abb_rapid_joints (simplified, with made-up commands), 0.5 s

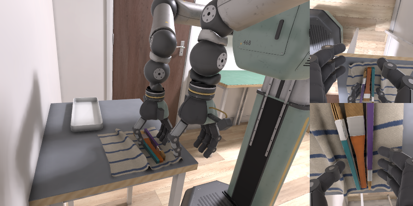R joints 94 3 -115 81 -66 9 -14, 527 13 35, -2 0 -100, -100 -3 2, 57, tips 0 -38 145, 23 37 146, 0 37 146, -23 37 146. L joints 112 32 -126 111 -61 9 -14, 490 178 102, 0 0 -100, 100 1 0, 55, tips 0 37 145, 23 -36 146, 0 -36 146, -23 -36 146. Torso joints 711. Base. Camera 754 513 380, -38 -85 -36, -92 38 9
T_ROB_R: MoveAbsJ [94.2,3.3,-115.5,80.7,-65.6,9.1,-13.6], v10, fine, tool0;
T_ROB_R: g_MoveTo 57.4;
T_ROB_R: Set_thumb [0.0,-38.3,144.7];
T_ROB_R: Set_index [23.0,36.6,146.3];
T_ROB_R: Set_middle [0.0,36.8,146.2];
T_ROB_R: Set_ring [-23.0,36.5,146.2];
T_ROB_L: MoveAbsJ [111.9,32.3,-126.2,111.1,-61.0,8.9,-14.5], v10, fine, tool0;
T_ROB_L: g_MoveTo 55.0;
T_ROB_L: Set_thumb [0.0,37.2,145.0];
T_ROB_L: Set_index [23.0,-35.5,146.4];
T_ROB_L: Set_middle [0.0,-35.6,146.3];
T_ROB_L: Set_ring [-23.0,-35.6,146.3];
Set_torso [710.6];
Set_base [0.0,0.0,0.0];

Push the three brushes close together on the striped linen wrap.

T_ROB_R: MoveAbsJ [92.9,2.9,-116.1,79.6,-64.8,8.2,-14.0], v30, fine, tool0;
T_ROB_R: g_MoveTo 47.9;
T_ROB_R: Set_thumb [0.0,-33.3,144.7];
T_ROB_R: Set_index [23.0,31.6,146.3];
T_ROB_R: Set_middle [0.0,31.8,146.2];
T_ROB_R: Set_ring [-23.0,31.5,146.2];
T_ROB_L: g_MoveTo 55.9;
T_ROB_L: Set_thumb [0.0,37.6,145.0];
T_ROB_L: Set_index [23.0,-36.4,146.4];
T_ROB_L: Set_middle [0.0,-36.4,146.3];
T_ROB_L: Set_ring [-23.0,-36.5,146.3];
Set_base [0.0,-0.2,0.0];
